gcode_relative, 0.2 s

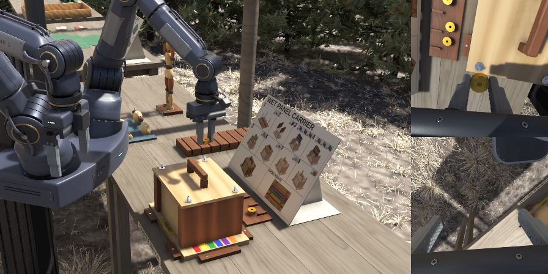R 269 -372 1141, 0 0 -100, 0 100 0, 110. L 443 99 1010, -1 0 -100, -68 -73 0, 26. Base. Camera 800 -1221 1629, -24 88 -41, 96 27 2

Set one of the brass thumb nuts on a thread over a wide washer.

T1 G91 G1 X0.1 Y-0.3 Z-0.1
T2 G91 G1 X-0.1 Y0.1 Z-8.4 A0.0 B0.1 C0.5 S0.0
